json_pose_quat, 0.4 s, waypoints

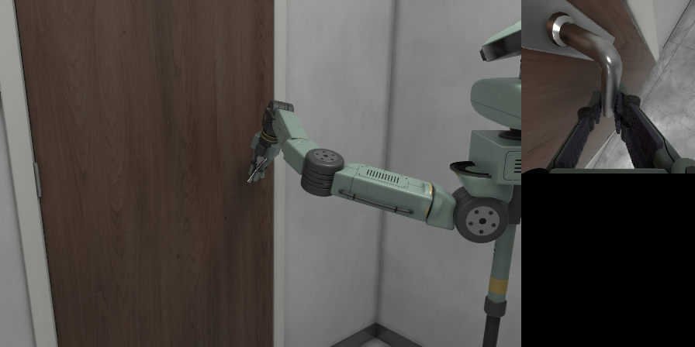R 790 -468 971, 35 -35 -87, -84 29 -46, 15. Camera 593 1099 1380, 11 -96 -25, -99 -11 -1
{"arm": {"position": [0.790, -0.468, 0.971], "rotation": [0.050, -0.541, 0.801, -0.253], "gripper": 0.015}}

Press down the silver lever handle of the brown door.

{"arm": {"position": [0.714, -0.340, 0.981], "rotation": [0.114, -0.421, 0.865, -0.249], "gripper": 0.000}}
